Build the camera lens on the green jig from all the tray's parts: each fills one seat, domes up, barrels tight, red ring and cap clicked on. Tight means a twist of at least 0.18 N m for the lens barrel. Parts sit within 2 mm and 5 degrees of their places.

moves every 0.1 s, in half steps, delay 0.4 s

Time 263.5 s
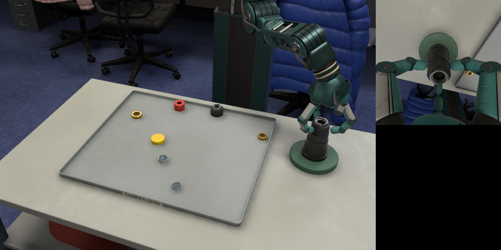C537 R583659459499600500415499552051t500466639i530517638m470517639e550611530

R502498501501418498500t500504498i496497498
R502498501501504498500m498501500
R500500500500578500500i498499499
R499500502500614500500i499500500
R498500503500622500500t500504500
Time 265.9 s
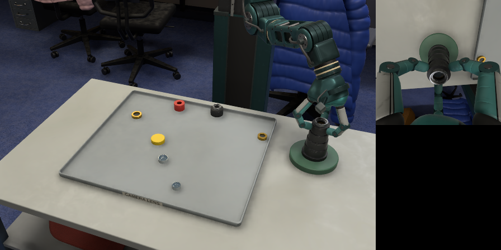C537 R583658458500600500446500584044t500470637i527516637m473515636e552614534

R500500500502446501500m499500500
R498500499502402501500
R497500498500380500500
R498500496500374497500
R500500497501374498500
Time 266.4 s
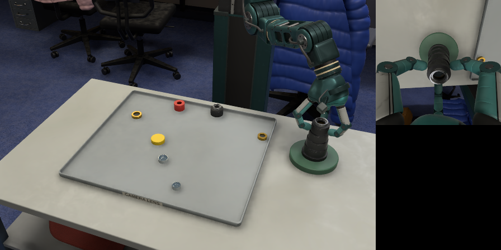C537 R583659459500600500440500580050t500467638i529517639m471517638e552614534

R501498498501376498500t500503498i497498498m503498498
R503498500501380498500t500505498i496498498m504497498
R503498500501394498500i496498498
R503498500501468498500i497498499m503498499
R500498500500554500500m501500500
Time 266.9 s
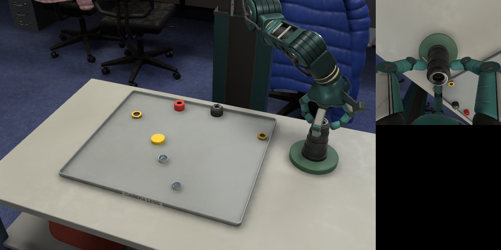C537 R583659458499600500401499486051t500467638i529517639m471517638e550605522

R497500500502606501500i498499500
R498500503500620500500t500503500m502499499
R500500503500624500500t500507498i494496497m507496497
R500500503500624500500t500508497i491495495m510494495
R500500503499624502500t500503498i496497497m503498498
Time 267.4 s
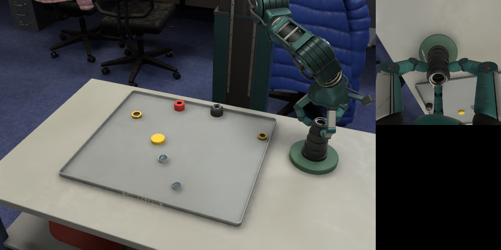C537 R583659458500600500408500461043t500471637i525515637m473515637e552597514

R499500504499622502500t500498500i500500501m498501501
R500500503497554500500t500497500i501501500m497502500
R500500503497458500500t500497500i502501500m497502501
R499502502499396502500t500497500i502501500m496502502
R500500497500378500500t500497501i502501501m497502503
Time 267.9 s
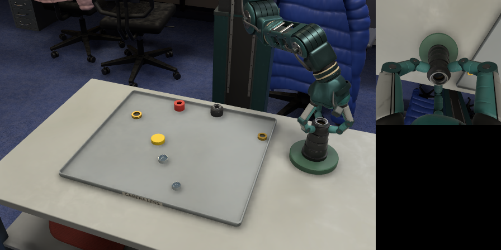C537 R583659458500600501424499565040t500473637i525515637m475514636e550611530

R501500496500374500500t500497502i502501501m498501502
R501500496498376499500t500499500i500500499m501499498
R501498498501378498500t500505499i496498499m506496497
R501498498501384498500m504498498
R501496498i496498499m504498499
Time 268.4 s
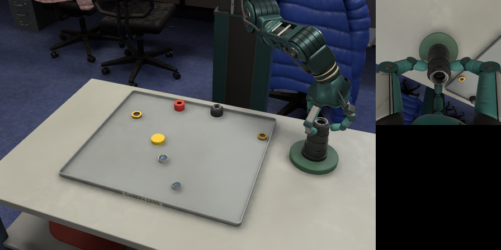C537 R583659459499600500401499517050t500467637i528516638m470517639e550609527

R500498500500522500500i495497499m500500499
R500500500500590500500i500500499
R499500502500616500500t500504499i498499499m503498498
R499500504500622500500t500509496i493496496m510494495
R499500504500626500500t500512494i487492492m514492492
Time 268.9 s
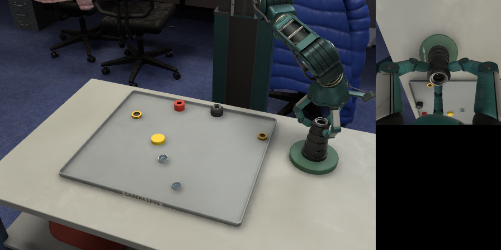C537 R583659458500600500421500439042t500471637i525515637m473515637e553593511

R500500503500626500500t500513494i484491491m515491492
R499500504500626500500t500512494m514492492
R499498504497608500500
R499498504497560500500i485491491
hold
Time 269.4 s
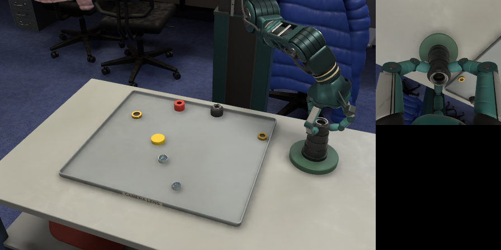C537 R583659458500600501408499538039t500474636i525514636m475514636e550609526

R502498504499502502500
hold
hold
Rt500507496i491494495m509495496
Rt500501499i498499499m502499499
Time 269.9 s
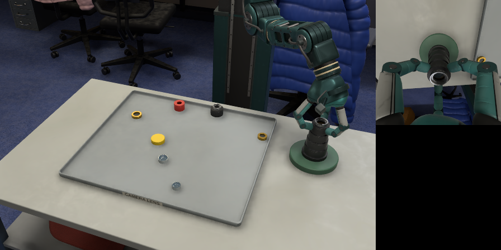C537 R583659458501600500446500584038t500474637i524514636m475514636e552614534

Rt500499500i501500500m499500500
Rt500499500i501501500m499501500
R500500503t500498500i501501500m498501500
Rt500498500i502501500m498501500
Rt500495501i503502503m497502502
Rt500495501i503502503
Ri502501502
Rt500499501
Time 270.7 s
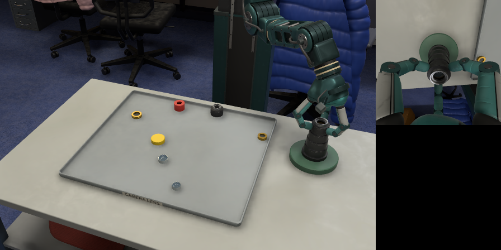C537 R583658458500600500446501584042t500471637i527515637m474515636e552614534

R500500500500482500500i500500499
R499500502502436501500
R498500499502396501500
R498500496500378500500
R501498496500376497500
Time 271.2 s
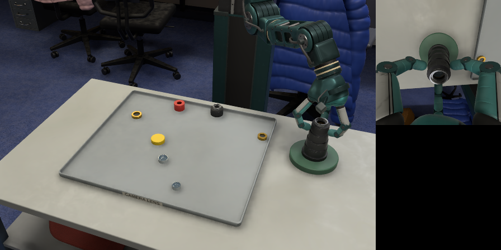C537 R583659459500600500446500584051t500466638i530517639m471517638e552614534

R500498497501376498500
R500498497501376498500t500504497i496497498m504498498
R501498498501380498500t500505497i495497498
R503498500501406498500t500504498
R502498501501486498500i497498500m501500500
